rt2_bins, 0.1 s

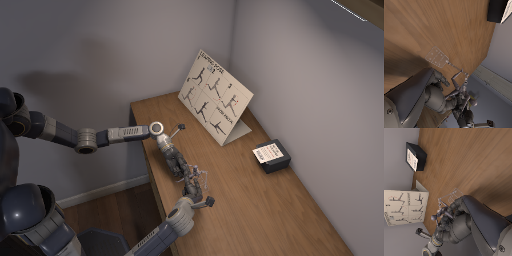R 558 -182 157, 37 93 0, 45 -18 -88, 36, tips 15 12 125, 15 82 126, 6 43 74, -10 40 66, -21 39 60. L 572 -131 111, -12 -96 26, -27 28 92, 21, tips 15 -21 125, 15 -72 125, 6 -43 74, -10 -40 66, -21 -39 60. Base. Camera 262 -690 1093, 34 58 -74, 86 -52 -1

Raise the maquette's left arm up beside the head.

0 128 128 128 128 128 128 159 128 128 128 128 128 128 128 128 128 128 128 128 128 128 128 127 125 129 131 130 130 222 128 127 128 128 128 128 128 128 128 128 128 128 128 128 128 128 128 128
